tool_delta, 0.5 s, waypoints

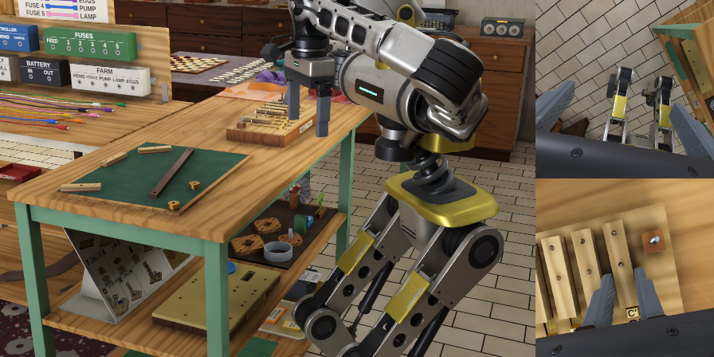R 71 550 2211, -31 94 13, 39 0 92, 24. L 74 331 1181, 0 100 0, -38 0 93, 110. Base. Camera 1371, 0 35 94, 100 -1 0

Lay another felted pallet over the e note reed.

R506492469500500500500 L500500500 B500500500
